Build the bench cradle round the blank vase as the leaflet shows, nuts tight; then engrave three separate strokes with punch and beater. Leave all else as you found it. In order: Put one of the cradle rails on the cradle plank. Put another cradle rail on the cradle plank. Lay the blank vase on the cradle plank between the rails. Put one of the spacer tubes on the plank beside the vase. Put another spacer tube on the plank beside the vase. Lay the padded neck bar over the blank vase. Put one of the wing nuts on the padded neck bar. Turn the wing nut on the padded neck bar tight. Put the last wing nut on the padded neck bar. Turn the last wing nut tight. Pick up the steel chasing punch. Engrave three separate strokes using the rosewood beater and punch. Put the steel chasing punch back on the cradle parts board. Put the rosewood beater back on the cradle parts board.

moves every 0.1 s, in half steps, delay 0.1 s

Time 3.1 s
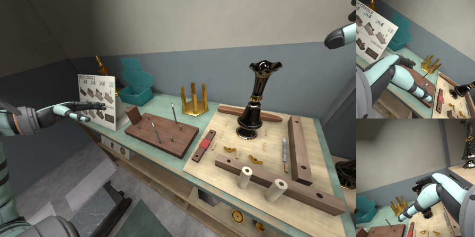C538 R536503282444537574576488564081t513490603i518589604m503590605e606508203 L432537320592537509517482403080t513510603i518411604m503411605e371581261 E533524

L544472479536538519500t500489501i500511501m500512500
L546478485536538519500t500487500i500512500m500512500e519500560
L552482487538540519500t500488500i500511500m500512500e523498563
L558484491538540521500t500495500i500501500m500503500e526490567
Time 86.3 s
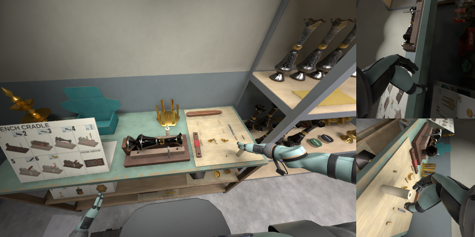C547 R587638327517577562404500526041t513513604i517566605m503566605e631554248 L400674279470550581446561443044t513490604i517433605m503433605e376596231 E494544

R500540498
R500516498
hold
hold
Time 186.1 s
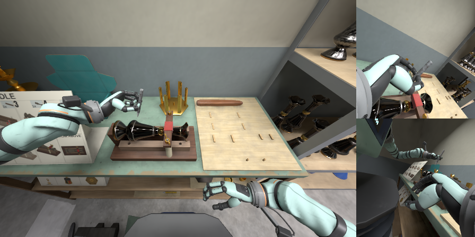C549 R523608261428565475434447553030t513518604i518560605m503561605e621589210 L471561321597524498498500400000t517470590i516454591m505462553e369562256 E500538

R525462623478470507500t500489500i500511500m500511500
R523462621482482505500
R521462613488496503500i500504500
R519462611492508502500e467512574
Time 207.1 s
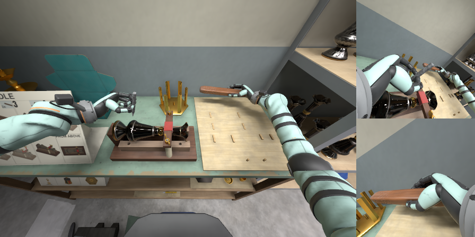C549 R570598382409536522518486597028t511518604i519558606m503560605e594589276 L466562321596526498499494400000t514470591i516454591m505462553e366552252 E500538

R492544510487500485500
R498510500496500494500
Rt506530489
hold
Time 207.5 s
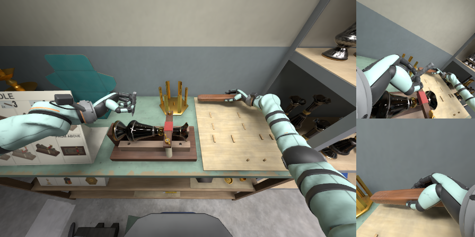C549 R569608384413546518516492598028t511518604i519558606m503560605e591585281 L466562321596526498499494400000t514470591i516454591m505462553e366552252 E500538

R500494498
hold
R498504496494504500500
R498520494486508499500
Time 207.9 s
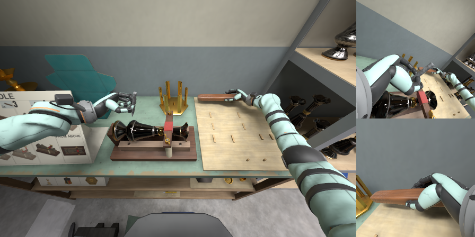C549 R569608384413547518517493598028t513518604i519558606m503560605e591585282 L466562321596526498499494400000t514470591i516454591m505462553e366552252 E500538

R498530494486506499500
R500534496492504500500
R500528496496502500500
R498516496
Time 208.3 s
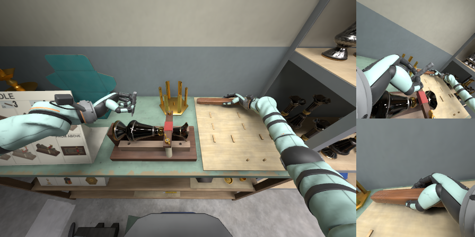C549 R569616384414549517521501598028t513518604i519558606m503560605e590586281 L466562321596526498499494400000t515470591i516454591m505462553e366552252 E500538

R498506496
R500500496
hold
hold
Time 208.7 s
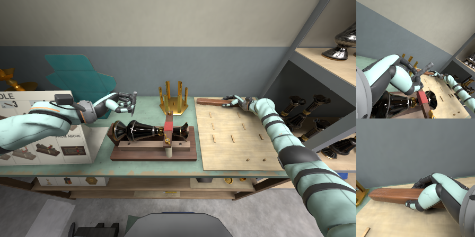C549 R568618384414549517521502598028t513518604i519558606m503560605e589586282 L466562321596526498499494400000t515470591i516454591m505462553e366552252 E500538

hold
hold
hold
R502494496
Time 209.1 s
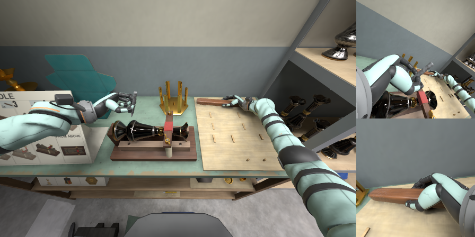C549 R568618384414549517521502598028t513518604i519558606m503560605e589586282 L466562321596526498499494400000t515470590i516454591m505462553e366552252 E500538

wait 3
Rt503516497i499489497m500495499
Rt501500500i500499500m500499500
Rt500499500i500501500m500501500
Rt500499500i500502500m500502500
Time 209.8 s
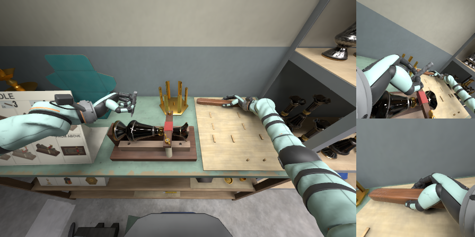C549 R569618384414549517521502598030t513517605i519559606m503560605e589586282 L466562321596526498499494400000t515470590i516454591m505462553e366552252 E500538

Rt500499500i500502500m500503500
Rt500498500i500503500m500503500
Rt500493500i500508500m500508500
Rt500490500i499512500m500512500
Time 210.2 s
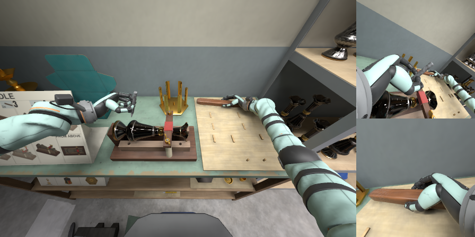C549 R569618384415549517521502598035t513514605i519561606m503563605e589586282 L466562321596526498499494400000t515470590i516454591m505462553e366552252 E500538

Rt500492500m500509500
Rm500504500
Rt500499500
hold
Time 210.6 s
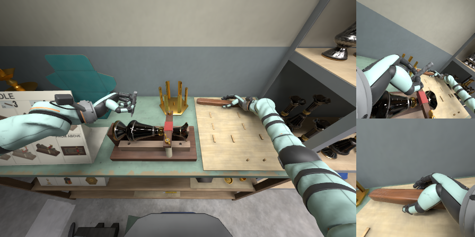C549 R569618384415549517521502598055t513505605i518573606m503573606e589586282 L466562321596526498499494400000t515470590i516454591m505462553e366552252 E500538

hold
hold
hold
Ri500499500
Lt502484492i503515489
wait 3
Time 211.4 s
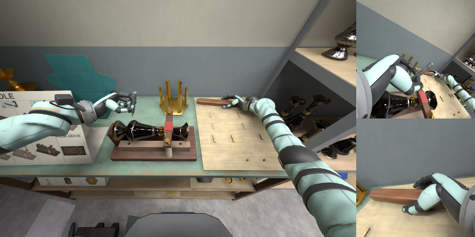C549 R569618384415549517521502598054t513506605i518572606m503573606e589586282 L466562321596526498499494400000t515470590i516454592m505462553e366552252 E500538

R498472494502498500500
R496430490
R487416475504492498500
R472432451510480494500
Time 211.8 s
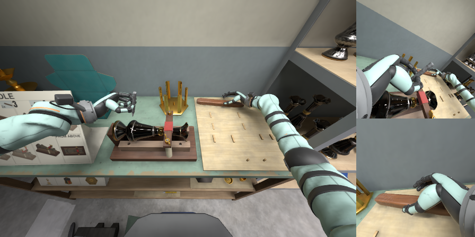C549 R568608383415549517519501598054t513506605i518572606m503573606e592586280 L466562321596526498499494400000t515470590i516454592m505462553e366552252 E500538

R459456434514472491500
R455474428516470491500
R455482426516468491500e520516463
R453486424516468491500e519514467
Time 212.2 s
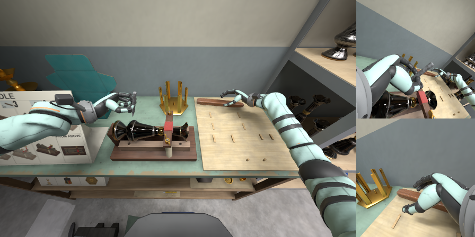C549 R559601368416554506500490599054t513506605i518572606m503573606e600589271 L466562321596526498499494400000t515470590i516454592m505462553e366552252 E500538

R453488422516468493500
R452488418516468493500
R452490414516468493500
R454494410514470495500
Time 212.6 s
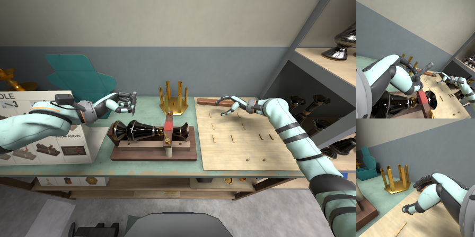C549 R549599351420560494476478595054t513506605i518572606m503573606e605593263 L466562321596526498499494400000t515470590i516454592m505462553e366553252 E500538

R458498408514470495500
R460500406514472497500
R462504406512476499500
R466506403510478502500
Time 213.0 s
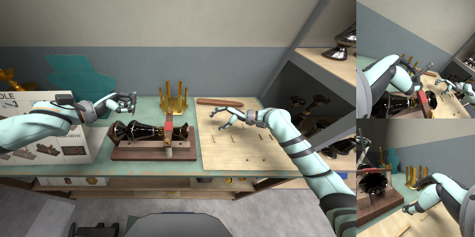C549 R540599330425564485457470585054t513506605i518572606m503573606e608597252 L466562321596526498499494400000t515470590i516454592m505462553e366553252 E500538

R468510401508480502500
R470512403508482502500
R474514403508482504500e493524436
R474514403508484506500
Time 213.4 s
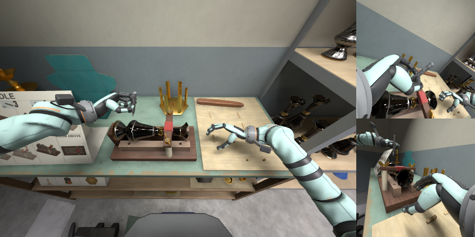C549 R534602308427565479447464576054t513506605i518572606m503573606e610601239 L466562321596526498499494400000t515470590i516454592m505462553e366553253 E500538

R474516401506484506500
R476516403506484506500
R474516403506484506500
R474516403506484504500e481510427
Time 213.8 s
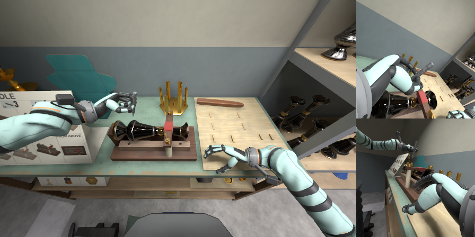C549 R528606287426563475440457568054t513506605i518572606m503573606e609605223 L466563322596526498499494400000t515470590i516454592m505462553e366553253 E500538

R474516403508484504500e479508423
R474516401508486506500e479500423
R481512425504488504500e485496441
R493506466e493498476 Lt504485492i503516488
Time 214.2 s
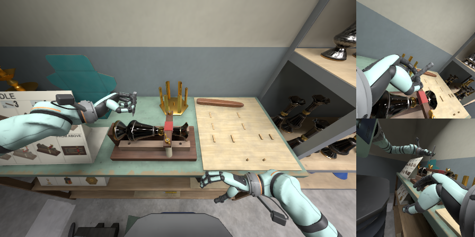C549 R523610266427562471435452559054t513506605i518572606m503573606e605606205 L466563322596526498499494400000t515470590i516454592m505462553e366553253 E500538

R500502492e500500498
hold
hold
hold
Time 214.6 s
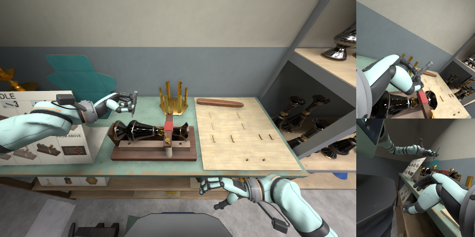C549 R523610263428562469434452558054t513506605i518572606m503573606e604605201 L466563322596526498499494400000t516470590i516454591m505462553e366553253 E500538

hold
R502500498
hold
hold
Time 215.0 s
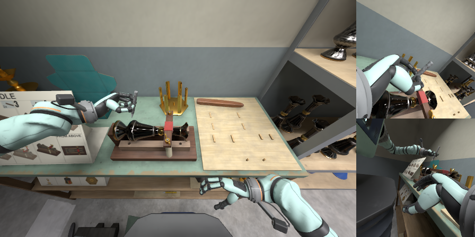C549 R523611263428562469434452558054t513506605i518572606m503573606e604605202 L466563322596526498499494400000t516470590i516454591m505462553e366553253 E500538

R500498500
hold
R500498498
B500494500
B500484500
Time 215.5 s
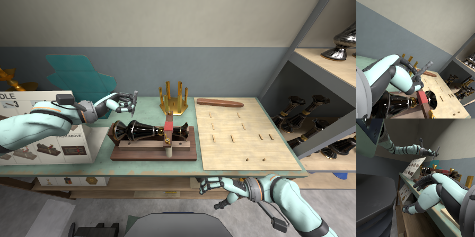C549 R523611264428562469434452558054t513506605i518572606m503573606e604606202 L466563322596526498499494400000t516470590i516454591m505462553e366553253 E500538

B500473500
B500463500
B500454500
B501447500
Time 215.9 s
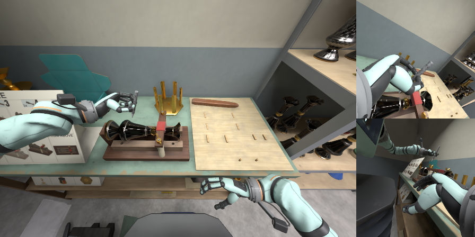C549 R524611264428562469434452558054t513506605i518572606m503573606e605605201 L466563322597526498499494400000t516470590i516454591m505462553e368553254 E500538

B501441500
B500437500
B500435500
B500436500
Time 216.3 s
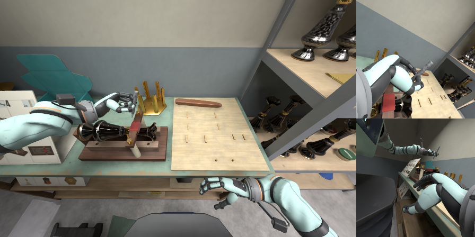C549 R523611264428562469434452558054t513506605i518572606m503573606e604605201 L466563322597526498499494400000t516470590i516454591m505462553e367553253 E500538

B500438500
B501442500
B501448501
Lt501485491 B500457500
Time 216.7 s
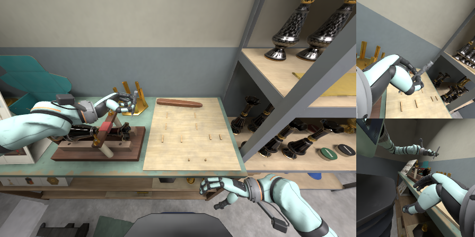C549 R522611264428562469434452558054t513506605i518572606m503573606e603606202 L465563322596526498499494400000t516470590i516454591m505462553e365553253 E500538

B500466500
B500476500
B500488500
hold
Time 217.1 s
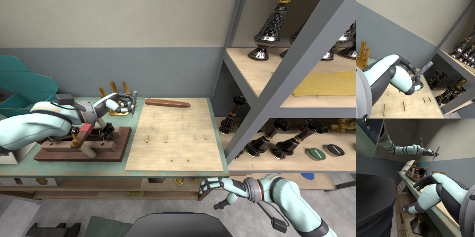C549 R522611264428562469434452558054t513506605i518572606m503573606e602606202 L465562322596527498499494400000t516470590i516454591m505462553e365553253 E500538

hold
hold
hold
hold
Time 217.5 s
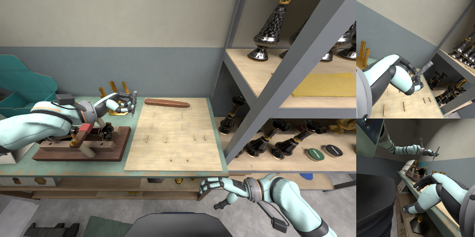C549 R523611264428562469434452558054t513506605i518572606m503573606e605606202 L466563322597526498499494400000t516470590i516454591m505462553e367553253 E500538

hold
hold
hold
hold
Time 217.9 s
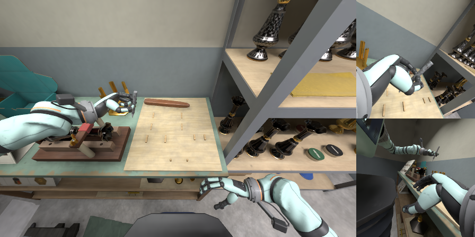C549 R523611264428562469434452558054t513506605i518572606m503573606e604606202 L466563322596526498499494400000t516470590i516454591m505462553e366553253 E500538

hold
E509500
E532500
E565500
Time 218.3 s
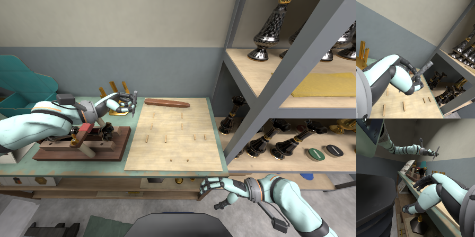C549 R523611263428562470435452558054t513506605i518572606m503573606e604606201 L466563322596526497499494400000t516470590i516454591m505462553e366553254 E500538

E594500
E608500
E603500
E579500
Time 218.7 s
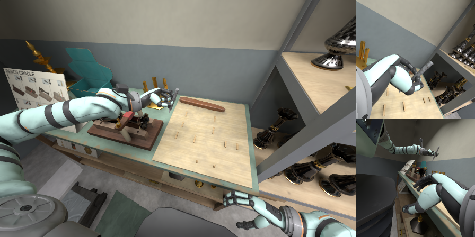C548 R533611253422562496458452577054t513506605i518572606m503573606e589606167 L499563327590526465465494406000t516470590i516454591m505462553e383553296 E520538

hold
hold
hold
hold
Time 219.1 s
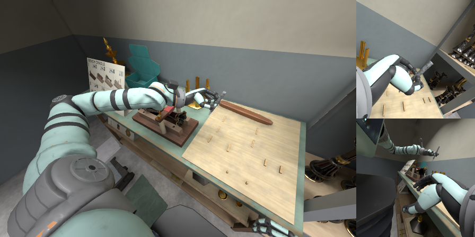C546 R539611242423562516479452585054t513506605i518572606m503573606e569606145 L525563323578526443442494419000t516470590i516454591m505462553e404553324 E536538

hold
hold
hold
L539476481512506508500
L579456464524514515500
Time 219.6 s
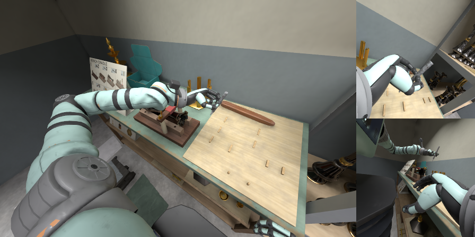C546 R539611242423562517480452585054t513506605i518572606m503573606e569606144 L527563322577528442441495419000t516470590i516454591m505462553e405553324 E536538

L595450457529516519500
L595452459529516519500
L591456463529518517500
L587464469531522515500
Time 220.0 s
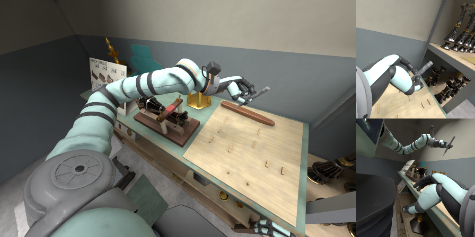C546 R538611242423562517480452585054t513506605i518572606m503573606e568606144 L547554314564549441431502427000t515470590i516454591m505462553e429554336 E536538

L585474477528524511500t501485493
L584484485526524509500
L580492495526526507500
L576500501524528505500
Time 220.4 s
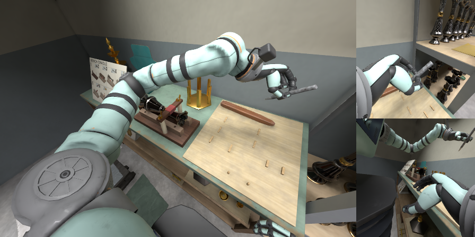C546 R538611242423562517480452585054t513506605i518572606m503573606e568606144 L566550310547567442418508443000t515470590i516454591m505462553e455548339 E536538

L574508507522530503500
L570512512522530501500
L565520514520530501500
L559526514520532499500
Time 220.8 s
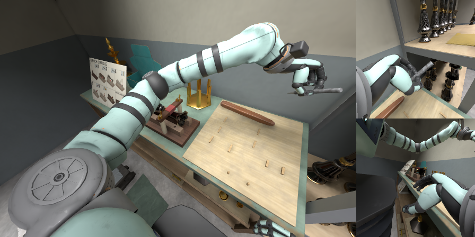C546 R538611242423562517480452585054t513506605i518572606m503573606e568606144 L582553312531577445407513465000t515470590i516454592m505462553e474547335 E536538

L550532512520532499500
L542540511520532499500
L532546507520532499500
L522552503520530499500
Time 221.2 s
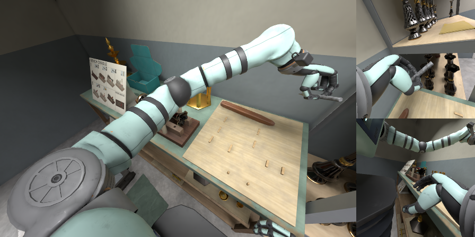C546 R538611242423562517480452585054t513506605i518572606m503573606e568606144 L592562315517585450401515492000t514470590i516454592m505462553e491550327 E536538

L512560500522530499500
L504566498522530499500
L496572494522530501500
L488576490522530501500
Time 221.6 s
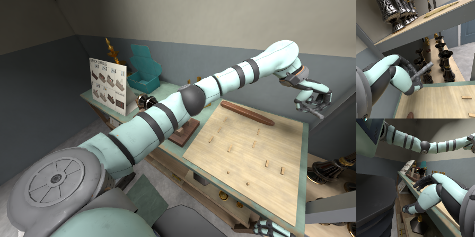C546 R538611242423562517480452585054t513506605i518572606m503573606e568606144 L595577316506592461403514518000t514470590i516454592m505462553e500553319 E536538

L478582487522530499500
L469588485524530499500
L465590483522530499500
L465592483522530499500
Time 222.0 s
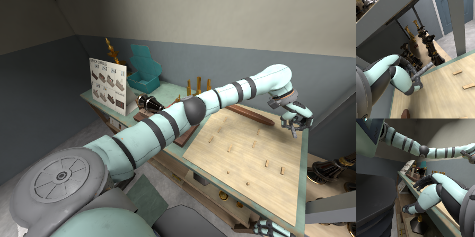C546 R538611242423562517480452585054t513506605i518572606m503573606e568606144 L590597313499597478410509542000t514470590i516454592m505462553e501561317 E536538

L465592483522530499500
L467586483520528501500e488536494
L478550489512516502500
L490512496504504500500
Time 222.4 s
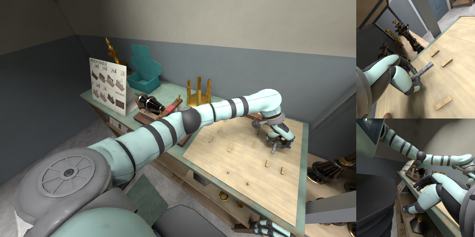C546 R538611242423562517480452585054t513506605i518572606m503573606e568606144 L583616310495600493421500561000t514470590i516454592m505462553e497572316 E536538

hold
L498496500500500500500
hold
hold
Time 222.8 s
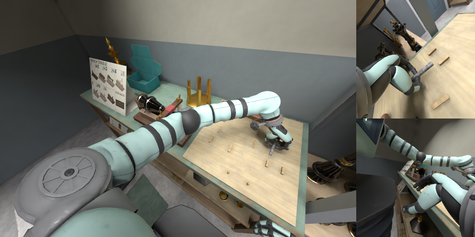C546 R538611242423562517480452585054t513506605i518572606m503573606e568606144 L583617310496600494421500562000t514470590i516454592m505462553e497573316 E536538

hold
hold
L496496500
L496496502
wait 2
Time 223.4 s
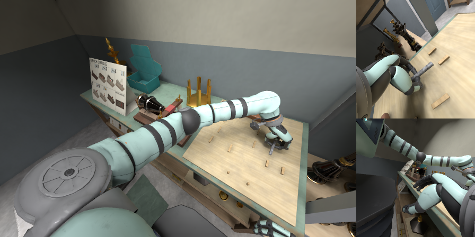C546 R538611242423562517480452585054t513506605i518572606m503573606e568606144 L583617311495600494421500562000t514470590i516454592m505462553e497573316 E536538

hold
L494518496500496500500
L492536496500490500500
L494528498
L496514498
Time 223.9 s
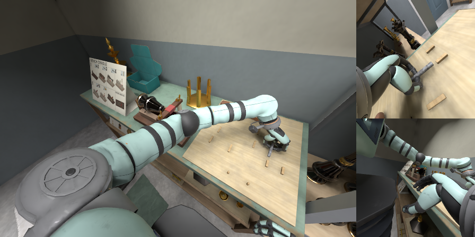C546 R538611242423562517480452585054t513506605i518572606m503573606e568606144 L583621310495600494419500559000t514470590i516454592m505462553e495575316 E536538

L498504498
hold
hold
hold
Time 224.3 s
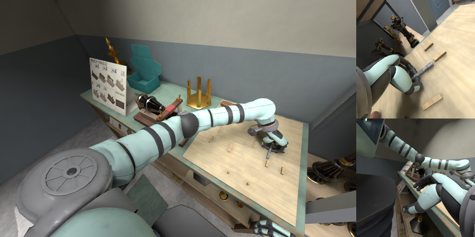C546 R538611242423562517480452585054t513506605i518572606m503573606e568606144 L583624310496600494419500558000t514470590i516454592m505462553e496576316 E536538

Lt502492496i502509494
Lt500499500i500501500
Lt500501500i500499500
Lt500501500i500498500
Lt500502500i500498500
